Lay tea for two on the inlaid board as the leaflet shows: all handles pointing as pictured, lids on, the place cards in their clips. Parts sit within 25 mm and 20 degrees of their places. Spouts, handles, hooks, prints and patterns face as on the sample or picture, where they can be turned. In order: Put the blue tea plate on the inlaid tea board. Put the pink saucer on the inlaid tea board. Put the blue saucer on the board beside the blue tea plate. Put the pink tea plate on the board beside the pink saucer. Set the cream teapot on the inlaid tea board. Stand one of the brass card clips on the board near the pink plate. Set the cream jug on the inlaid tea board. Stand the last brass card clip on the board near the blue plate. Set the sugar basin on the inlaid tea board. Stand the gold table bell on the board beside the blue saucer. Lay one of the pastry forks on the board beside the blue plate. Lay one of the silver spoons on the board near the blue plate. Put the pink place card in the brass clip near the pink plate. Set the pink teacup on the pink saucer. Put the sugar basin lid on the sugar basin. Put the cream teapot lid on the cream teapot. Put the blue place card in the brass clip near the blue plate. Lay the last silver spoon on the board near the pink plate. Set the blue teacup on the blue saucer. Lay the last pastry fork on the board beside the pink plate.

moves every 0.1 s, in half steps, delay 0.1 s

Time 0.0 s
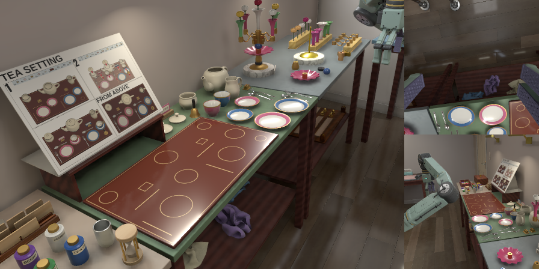C529 R636591506500600500430500429120e653570585

hold
R499504504
R496508511500502500460
R494514521501510498460
R491520529501520498460
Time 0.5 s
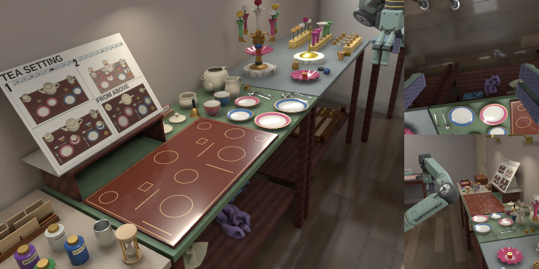C529 R635592508500600500429500429114e653571586

R490522531503528499460
R491518529503532497460
R492516525501534496460
R491516522501534496460
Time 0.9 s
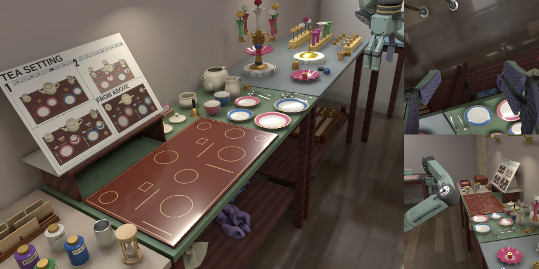C529 R634596514502600502416503446080e657572591

R492516521501534496460
R494514521501534496460
R494514521501532496464
R494514521501530498500
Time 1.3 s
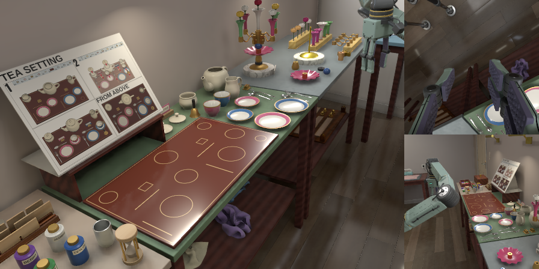C529 R632599519506600501405506469043e661571595

R493512517501526498500
R496508511501518498500
R498504506501510498500
hold
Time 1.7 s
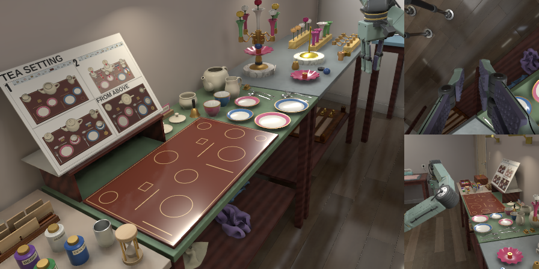C529 R631602522507600501401507485021e664571598

hold
hold
R499502502500506500500
R497506507501512498500
R496512516501522496500
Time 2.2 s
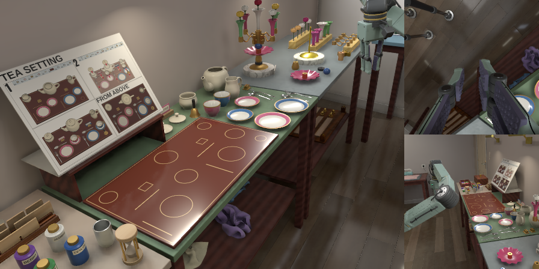C529 R631602522508600501401508489021e664570598

R494514521500532496500
R493516523500538496500
R491518524500538496500
R491518524498540493500
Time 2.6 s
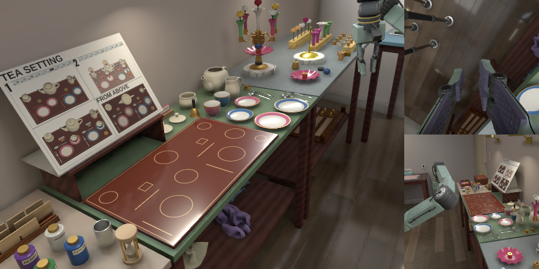C529 R630605527511599499401511512021e668570601

R492516525498540493500
R492518525498540495500
R492518525498538495500
R491518524496538494500
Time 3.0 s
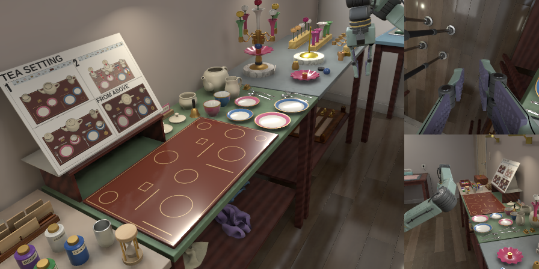C529 R628609532514599493410516540021e673570604

R491516522496538494500
R493518523496538494500e511528521
R493516523494538493500e508538524
R491518524494538493500e517526524
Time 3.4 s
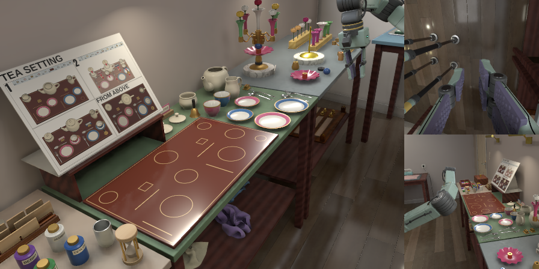C529 R626613537516598486425522563021e677573608

R491518524494538493500
R491516522494538493500
R492518525491540495500
R492516525491538495500
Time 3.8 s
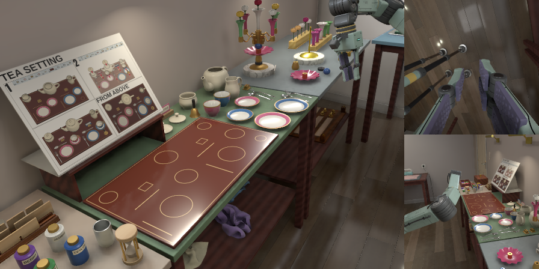C529 R624616542516596476447528580021e681577613

R491516522489538496500
R489516522489538496500
R491518524489538496500
R491518524490538498500
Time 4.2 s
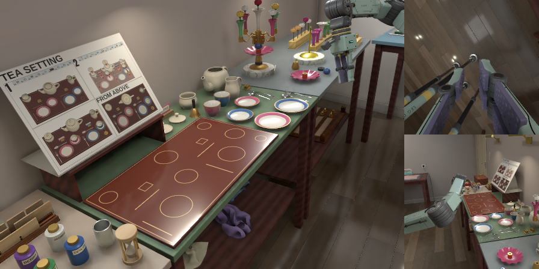C529 R622620547511593465472537589021e689580617

R491516522490538498500
R491516522487538499500
R491516522487538499500
R491516524487538501500
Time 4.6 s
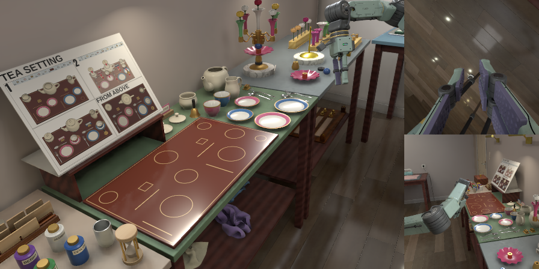C529 R620624552501590456498545590021e697583620

R491516524487538501500
R491516524486536503500
R489516524486536503500
R491516522486536503500
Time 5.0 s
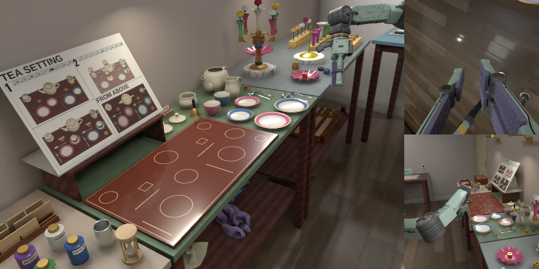C529 R618627557486585448521553582021e708587623

R491516522487536506500
R491516524488536508500
R491516524486538508500
R489516524486538508500
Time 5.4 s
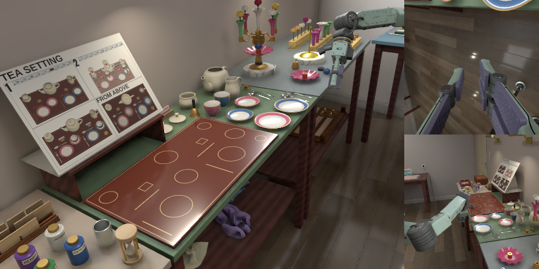C529 R616631562469578446539562568021e719591625

R489516524488538508500
R491514524489536511500
R491516524489536511500
R491516524489536513500
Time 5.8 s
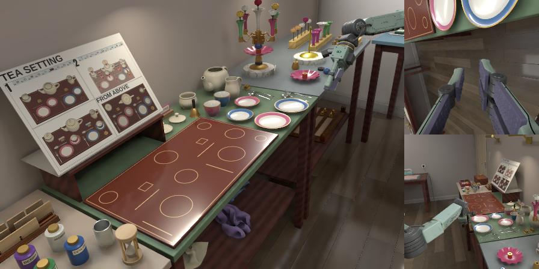C529 R614634567449571451551571549021e730593624

R491514524490536513500
R490514526492536514500
R490514526493536512500
R492514525493534512500e520444476
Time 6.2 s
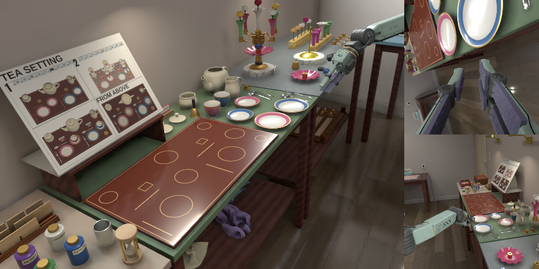C529 R612637572431562462554578530021e739589621

R494512521496530511500e509450478
R495514519496524511500e503470486
R491518522496524511500e508526507
R491520529498524512500e518598526
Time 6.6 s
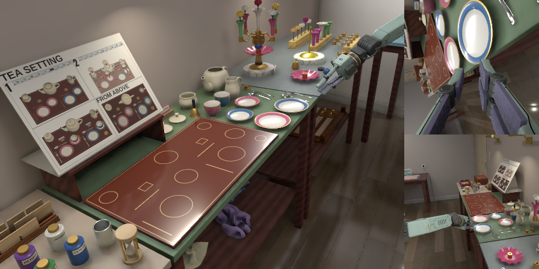C529 R610641577420555476552584516021e742579617

R490516532499520508500
R489514528499512504500
R493510517
R497504507502502501500
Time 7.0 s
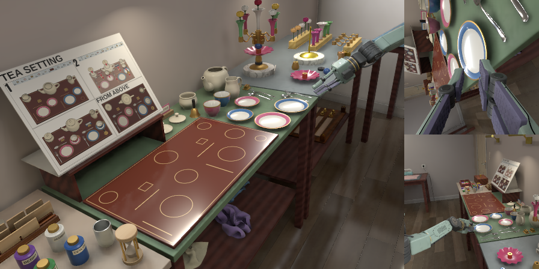C529 R608644582415550484549587508021e744596621

hold
R500500500
hold
R498504499
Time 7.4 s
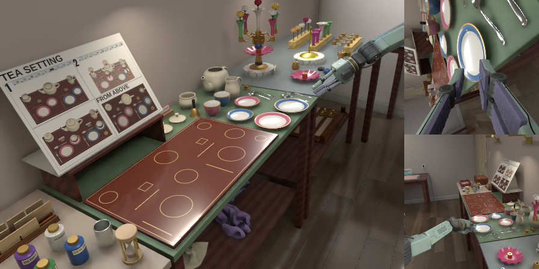C529 R608644583415550485549587509021e744597622

R494510500
R486520499
R479532498e476538512
R472538495e464542514
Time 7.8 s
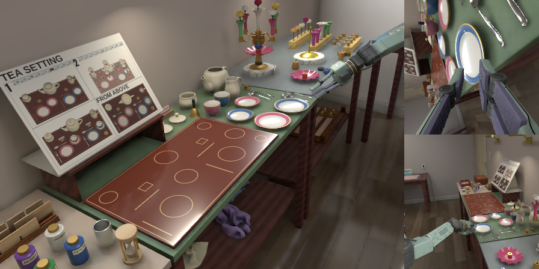C529 R606647583415550485549587509021e743601623

R468534494e459546512
R468528494
R474520496
R480512496
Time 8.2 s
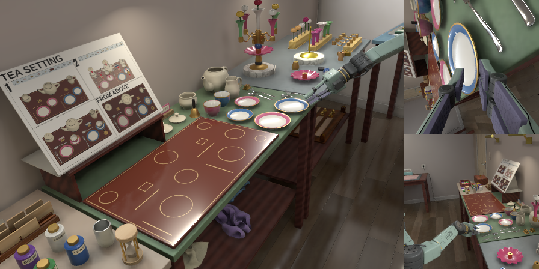C529 R599654582415550485549587509021e735610625

R486508497
R492504499
R496504500
R497504501498500499479
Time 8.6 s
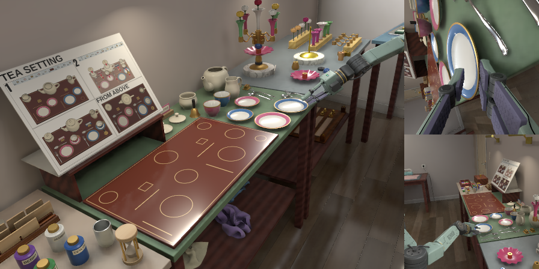C529 R597655581415550485549587509020e732613626

hold
R498502499500500500500
hold
hold
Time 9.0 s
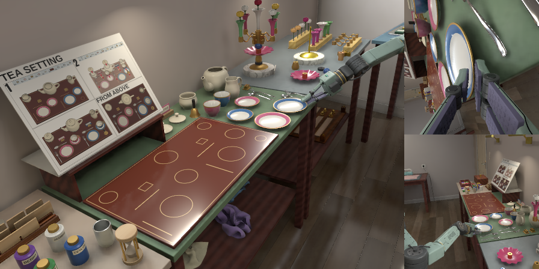C529 R597656581415550485550586508004e731613626

hold
hold
hold
hold
R500488500
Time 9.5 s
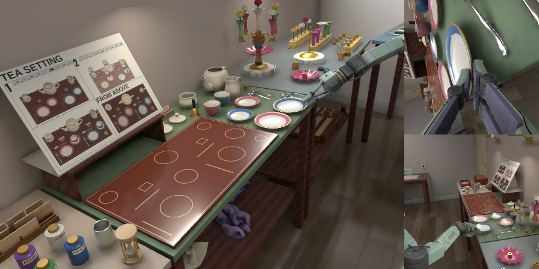C529 R597656581415550485550586508003e731613626

R498476499
R491456490e489466500
R483442478500498504500e476460501
R464442456499496504500
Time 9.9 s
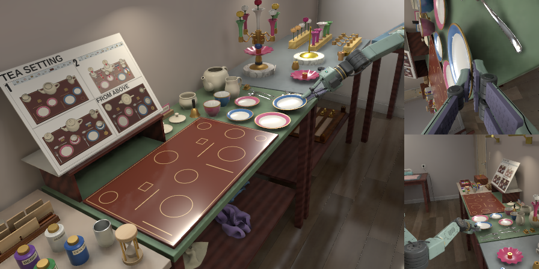C529 R596650580415551485550586509003e730608626

R445448438499494504500
R433468425499492502500e399502501
R428474420500490504500e394498495
R427480416499490504500e387504486
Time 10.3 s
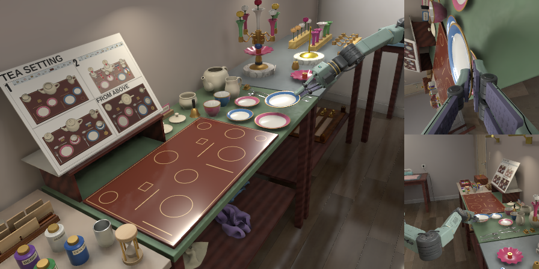C529 R583641567416551481550586511004e714604627

R429486417499492502500e393514484
R429492419499492502500e394516476
R429494419499492504500e398514469
R429498419499492504500e401508462
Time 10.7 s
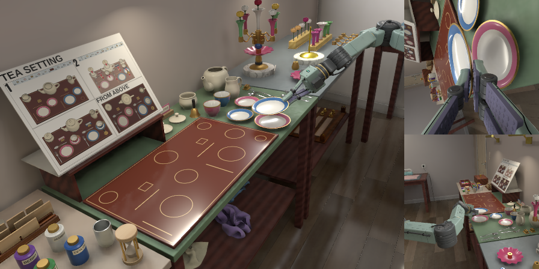C529 R568639549418551476549586514003e690604623

R429498419500492504500e405506457
R429500419501492503500
R429502419499492502500
R429504419499492504500e417514442
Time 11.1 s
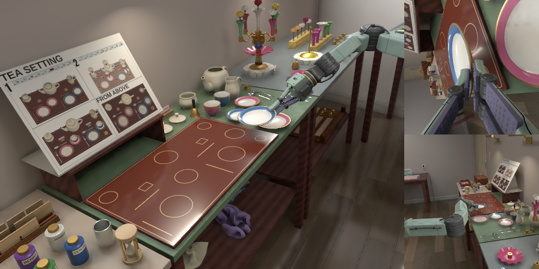C529 R552639531419551471548586517004e669604614

R428506420499492504500e423506438
R429506419499492504500e422506429
R430510421499492502500
R439518431501494503500
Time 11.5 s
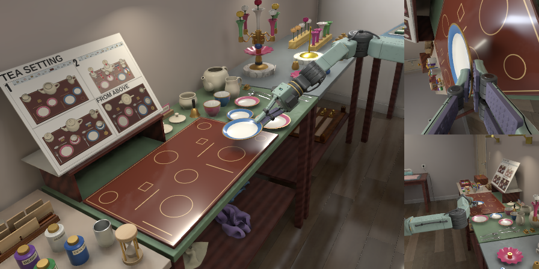C529 R537641513421551466547586519003e652605600

R447524443500496504500
R466524465499498504500e473516464
R484518485e488508482
R494508498e497510497
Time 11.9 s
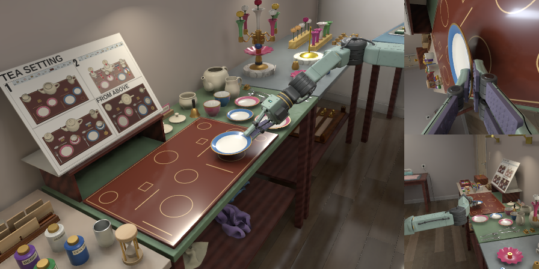C529 R528646503422551464546586521004e641609587

Re498510499
hold
hold
hold
